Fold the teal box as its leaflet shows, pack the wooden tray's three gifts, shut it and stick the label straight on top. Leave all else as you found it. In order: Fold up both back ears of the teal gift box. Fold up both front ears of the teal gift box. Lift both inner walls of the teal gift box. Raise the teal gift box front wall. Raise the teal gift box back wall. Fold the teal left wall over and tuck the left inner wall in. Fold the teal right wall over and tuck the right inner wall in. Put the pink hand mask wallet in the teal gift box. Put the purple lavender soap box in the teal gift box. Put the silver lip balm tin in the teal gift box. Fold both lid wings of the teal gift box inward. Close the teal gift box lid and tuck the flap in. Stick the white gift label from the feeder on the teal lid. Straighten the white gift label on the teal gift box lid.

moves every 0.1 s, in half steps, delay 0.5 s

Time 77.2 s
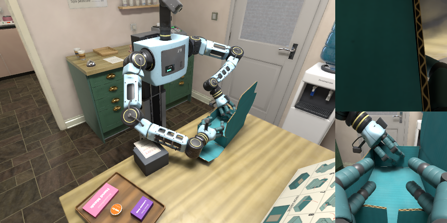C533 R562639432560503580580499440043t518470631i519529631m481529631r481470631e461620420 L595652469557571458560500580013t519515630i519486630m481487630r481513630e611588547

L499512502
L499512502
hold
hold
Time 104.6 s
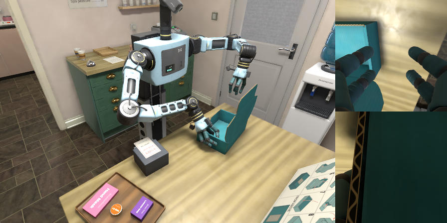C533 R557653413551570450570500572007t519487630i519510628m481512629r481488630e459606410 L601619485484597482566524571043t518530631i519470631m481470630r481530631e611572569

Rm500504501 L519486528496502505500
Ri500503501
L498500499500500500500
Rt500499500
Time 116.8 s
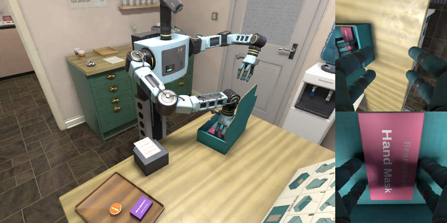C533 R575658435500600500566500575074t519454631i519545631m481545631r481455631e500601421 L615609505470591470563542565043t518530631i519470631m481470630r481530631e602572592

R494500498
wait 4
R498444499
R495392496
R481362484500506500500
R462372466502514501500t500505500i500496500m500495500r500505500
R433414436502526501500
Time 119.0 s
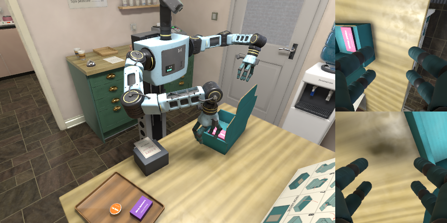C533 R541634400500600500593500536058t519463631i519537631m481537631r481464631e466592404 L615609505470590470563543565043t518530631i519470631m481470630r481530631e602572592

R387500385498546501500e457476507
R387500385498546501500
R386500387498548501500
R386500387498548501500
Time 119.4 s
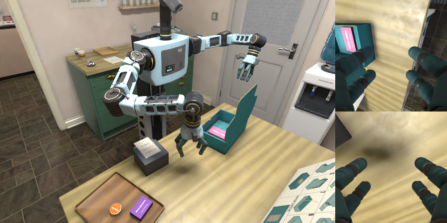C533 R522634380501600501600499509060t519462631i519538631m481538631r481462631e449589404 L615609505470591470563543565043t518530631i519470631m481470630r481530631e602572592

R389506390498546501500
R402532404498540501500
R423558425498532501500
R452554456
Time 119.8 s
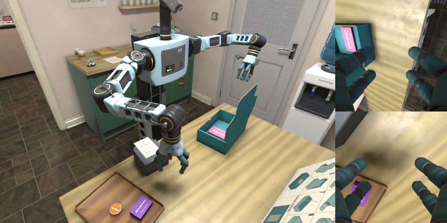C533 R502635360500600501598500481060t519462631i519538631m481538631r481462631e441585406 L615609505470591470563542565043t518530631i519470631m481470630r481530631e602572592

R479530480498508501500
R495508496
hold
hold
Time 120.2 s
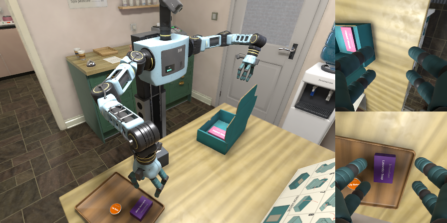C533 R483636341501600501589500455060t519462631i519538631m481538631r481462631e442584405 L615609505470591470563542565043t518530631i519470631m481470630r481530631e602572592

hold
hold
R503500503
hold
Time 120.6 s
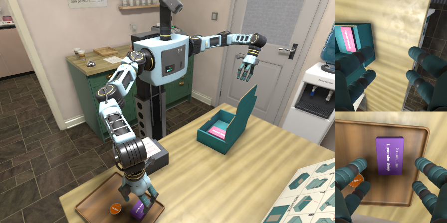C533 R477643334500600500585500448060t519462631i519538631m481538631r481462631e446586405 L615609505470591470563542565043t518530631i519470631m481470630r481530631e602572592

R503498503
R501498502
hold
hold
R498526508t500501500i500499500m500499500
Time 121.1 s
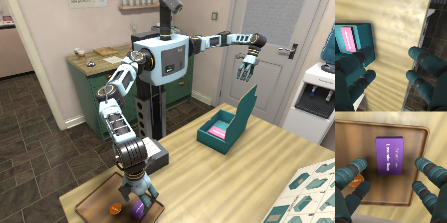C533 R477643335500600500585500448060t519462631i519538631m481538631r481462631e445586405 L615609505470591470563542565043t518530631i519470631m481470630r481530631e602572591

R494552513500502500500
R494564513
R495558509
R498544506
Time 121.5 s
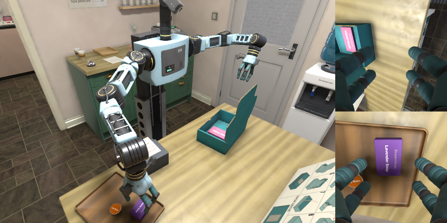C533 R478643335500600500585500448060t519462631i519538631m481538631r481462631e446586405 L615609505470591470563542565043t518530631i519470631m481470630r481530631e602572592

R499532504
R499518502
hold
hold
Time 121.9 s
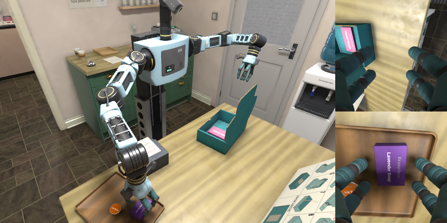C533 R477651336500600500585500447059t519462631i519538631m481538631r481462631e445588405 L615609505470591470563542565043t518530631i519470631m481470630r481530631e602572592

Rt500506500i500494500m500494500r500506500
Rt500512500i500488500m500488500r500512500
Rt500512500i500488500m500488500r500512500
Rt500501500i500497500m500498500r500502500
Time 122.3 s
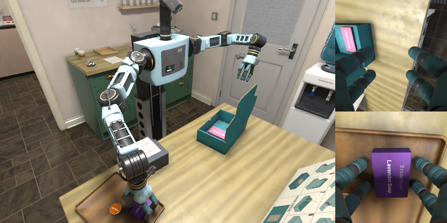C533 R477657336500600500585500447059t519462631i519538631m481538631r481462631e446591406 L615609505470591470563542565043t518530631i519470631m481470630r481530631e602572592

Rt500503499i500493498m500494498r500505499
Rt500508498i500487497m500487497r500511498
Rt500510497i500485496m500485496r500514496
Rm500487497
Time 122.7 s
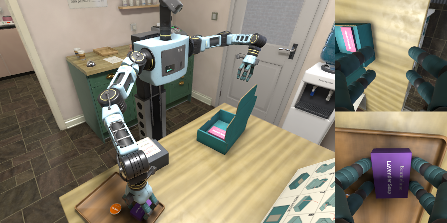C533 R477657336500600500585500447045t519470631i519531632m481531631r481469631e446591406 L615609505470591470563542565043t518530631i519470631m481470630r481530631e602572592

Rt500509498r500513497
hold
hold
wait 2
R499496504
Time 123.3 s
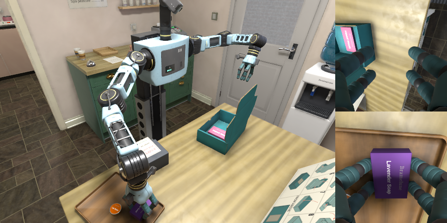C533 R477657336500600500585500447043t519471630i519530631m481529631r481470631e446591406 L615609505470591470563542565043t518530631i519470631m481470630r481530631e602572592

hold
R497496503
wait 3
R499478502
R499456502
R501422502
R504400509e483462495
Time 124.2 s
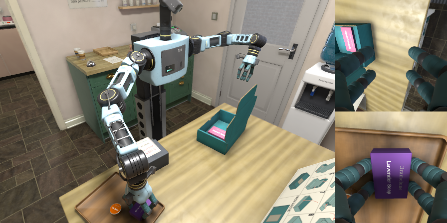C533 R477657336500600500585500447043t519471630i519530631m481529631r481470631e446591406 L615609505470591470563542565043t518530631i519470631m481470630r481530631e602572592

R526396532
R552410560500502500500
R579442588
R593470605502504501500
R603490614502504499500
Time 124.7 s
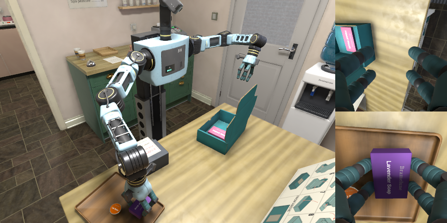C533 R477651336500600500585500447043t519471630i519530631m481529631r481470631e444589406 L615609505470591470563542565043t518530631i519470631m481470630r481530631e602572592

R605496614502506499500
R605496616
R605496616502504499500
R607496617502504499500e546516490
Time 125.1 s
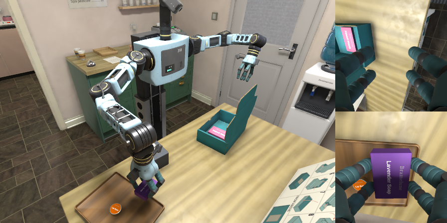C533 R485635344500600499584500446043t519471630i519530631m481529631r481470631e439583406 L615609505470591470563542565043t518530631i519470631m481470630r481530631e602572592

R607498617502504499500
R607496617502504499500
R607496617502504499500
R605496614501504498500
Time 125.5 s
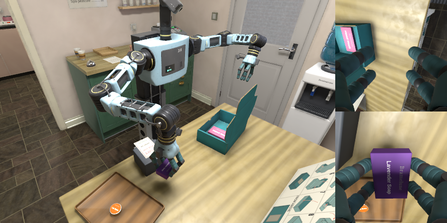C533 R502634363499600499583500444042t519471630i519530631m481529631r481470631e439585406 L615609505470591470563542565043t518530631i519470631m481470630r481530631e602572591

R605496614501504498500
R603496614501504498500
R603494616502504499500
R603494616501504498500e612498516
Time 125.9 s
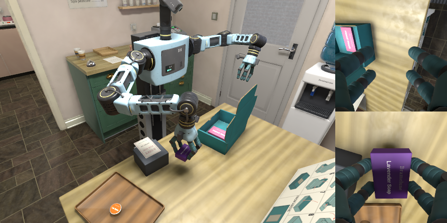C533 R521634383499600500581500442042t519471630i519530631m481529631r481470631e448588405 L615609505470591470563542565043t518530631i519470631m481470630r481530631e602572591

R603496614501504498500e614486521
R604496612501504498500e616486532
R602496611501504498500e616492545
R601496613501504498500
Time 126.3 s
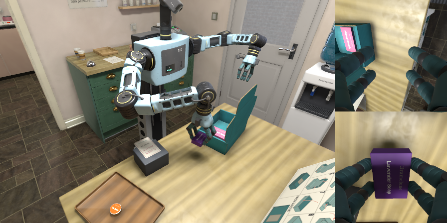C533 R539633402500600500580500440042t519471630i519530631m481529631r481470631e464593405 L615609505470591470563542565043t518530631i519470631m481470630r481530631e602572592

R601496613501504498500
R600504611501506498500
R594520603
R566560575
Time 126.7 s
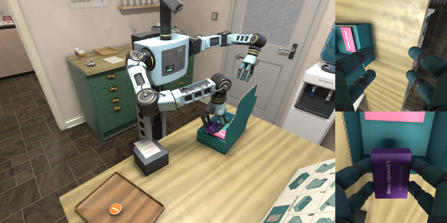C533 R558632422500600500578500438042t519471630i519530631m481529631r481470631e484593408 L615609505470591470563542565043t518530631i519470631m481470630r481530631e602572592

R536598541
R511608513
R499596502
R496572499e495524509
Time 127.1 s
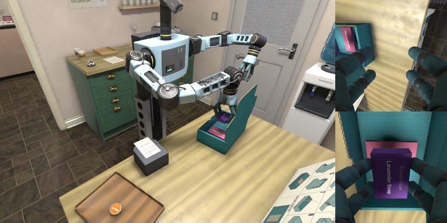C533 R576632441499600500577501436042t519471630i519530631m481529631r481470631e504591420 L615609505470591470563542565043t518530631i519470631m481470630r481530631e602572592

R496552499t500506499i500489498m500490498r500510498e496514505
R498530499t500502500i500496500m500497500r500503500
Rt500499500i500501500m500501500r500499500
R496502499t500497500i500503500m500503500r500497500
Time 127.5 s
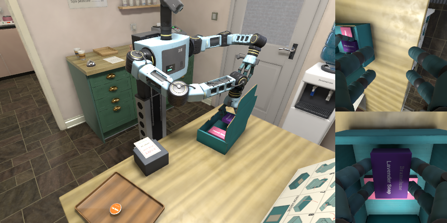C533 R585646452499600500576500435042t519471630i519530631m481529631r481470631e512596430 L616609506470591470563542565043t518530631i519470631m481470630r481530631e602572591

Rt500495500i500505500m500505500r500495500
hold
hold
hold
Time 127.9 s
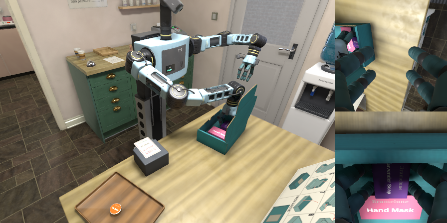C533 R585656452500600500576500435043t519470631i519530631m481530631r481470631e511599431 L615609505470591470563542565043t518530631i519470631m481470630r481530631e602572592

hold
hold
hold
hold
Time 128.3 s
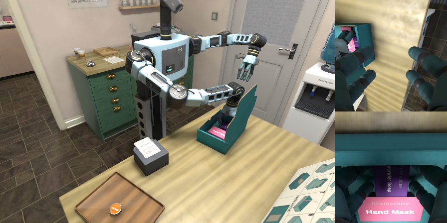C533 R585657451500600500576500435052t519466631i519534631m481534631r481466631e511599431 L615609505470591470563542565043t518530631i519470631m481470630r481530631e602572592

hold
hold
R496500499
R495500496
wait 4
R498446501
R494398498
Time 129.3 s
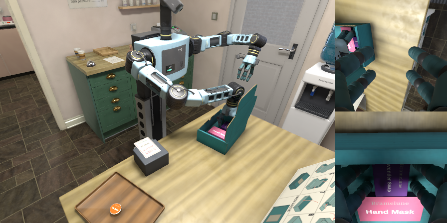C533 R585657451500600500576500435054t519465631i519535631m481535631r481465631e511599431 L615609505470591470563542565043t518530631i519470631m481470630r481530631e602572592

R480370484500494500500
R458382465500484500500t500505501i500495500m500495500r500505500
R425422440499470502500t500503500i500495499m500495499
R401462416499460502500t500504500i500496500m500496500e414490422
R386490402499454502500t500504499i500494499m500495499r500505499e391498420
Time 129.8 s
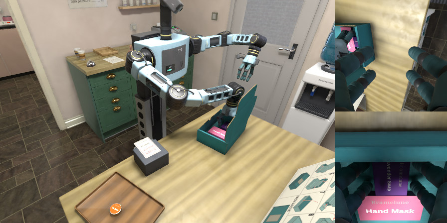C533 R585655451500600500576500435054t519465631i519535631m481535631r481465631e511599430 L615609505470591470563542565043t518530631i519470631m481470630r481530631e602572592

R379498398501450502500t500500501i500499500m500500501r500501500e383498428
R378500400501450502500t500500501m500500501e376496439
R378502400501450502500t500499500m500501500e373492450
R379502398499450502500e372484460
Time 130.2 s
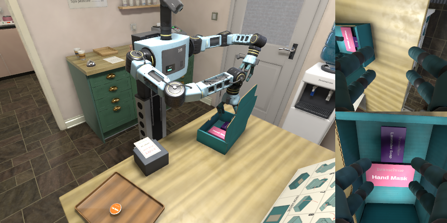C533 R579635446501600500581499441048t519468631i519532631m481532631r481468631e507593423 L616609506470590470563543565043t518530631i519470631m481470630r481530631e602572592

R379502398499450502500
R379502398499450502500
R379502398499450502500
R379502398499450502500
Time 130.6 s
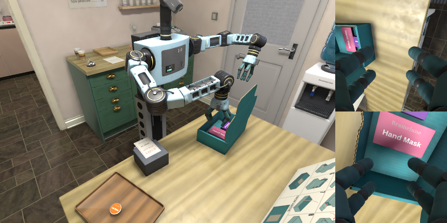C533 R560634429501600500594499466044t519469631i519529631m481530631r481470631e487592409 L615609505470590470563543565043t518530631i519470631m481470630r481530631e602572592

R378502400499450502500
R379502398499450502500
R380502400499450502500
R381500398499450502500
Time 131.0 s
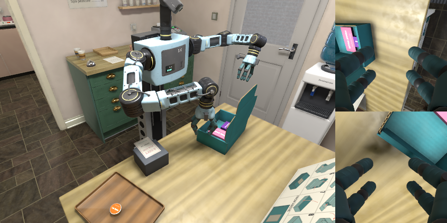C533 R540634412501600500600499495044t519469631i519530631m481530631r481470631e464590404 L615609505470590470563543565043t518530631i519470631m481470630r481530631e602572592

R382500401498450501500
R380500400498452501500
R380500400498452501500
R382500401500450500500
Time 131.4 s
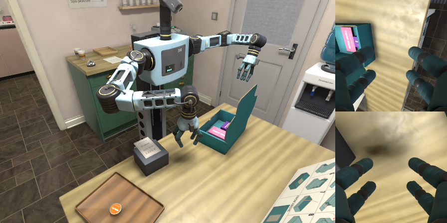C533 R519635394501600501597499525044t519469631i519530631m481530631r481470631e443585405 L615609505470590470563543565043t518530631i519470631m481470630r481530631e602572592

R382500401500450500500
R382502401498450499500
R382502401498450501500
R382502401498450501500
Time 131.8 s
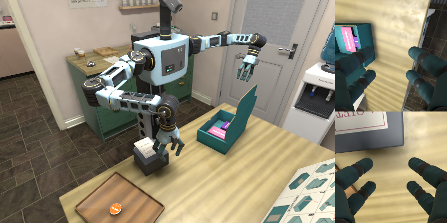C533 R499635377500600500585499552044t519469631i519530631m481530631r481470631e430580410 L615609505470591470563542565043t518530631i519470631m481470630r481530631e602572592

R386506404498452501500
R401532416498458501500
R423558435498466501500
R452554462e529516485
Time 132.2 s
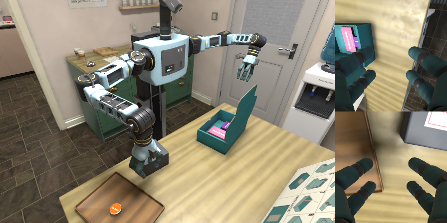C533 R479635359501600501566498575044t519469631i519530631m481530631r481470631e424577413 L615609505470591470563542565043t518530631i519470631m481470630r481530631e602572591

R480532484
hold
R501500502498498501500
hold
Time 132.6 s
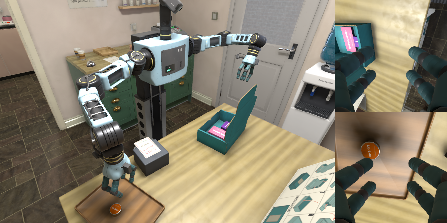C533 R459637342501600501542499591044t519469631i519530631m481530631r481470631e427578411 L615609505470591470563542565043t518530631i519470631m481470630r481530631e602572591

hold
R501526496
R502552492
R502564492
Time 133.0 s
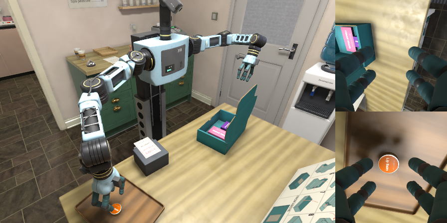C533 R453644337501600501534499594044t519469631i519530631m481530631r481470631e430580409 L615609505470591470563542565043t518530631i519470631m481470630r481530631e602572591

R501556496
R500542500
R499530502
R499516504
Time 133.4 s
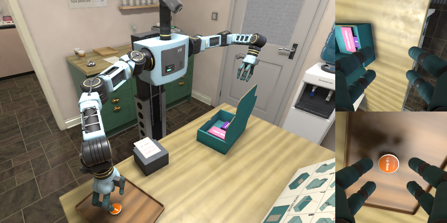C533 R453645337500600500534500594044t519469631i519530631m481530631r481470631e430580409 L615609505470591470563542565043t518530631i519470631m481470630r481530631e602572591

hold
hold
Rt500506500i500494500m500494500r500506500
Rt500512500i500488500m500488500r500512500
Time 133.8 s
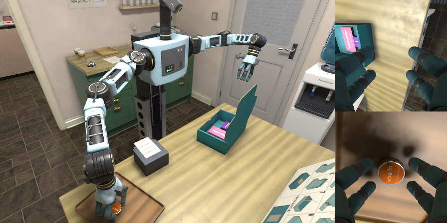C533 R454655335500600500534500594044t519469631i519530631m481530631r481470631e435584408 L615609505470591470563542565043t518530631i519470631m481470630r481530631e602572591

Rt500512500i500488500r500512500
Rt500501500i500498500m500498500r500502500
Rt500504499i500493498m500493498r500508498
Rt500507498i500488496m500488496r500512496
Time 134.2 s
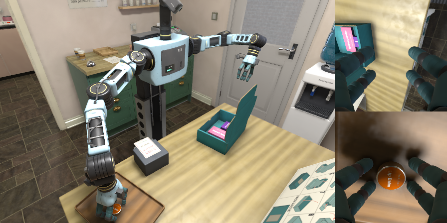C533 R454658336500600500534500594044t519470631i519530631m481530631r481470631e435585408 L615609505470591470563542565043t518530631i519470631m481470630r481530631e602572591

Rt500510497i500485495m500485495r500515495
hold
Rt500505498i500490496m500491497r500511496
Rt500503499i500493498m500493498r500509497
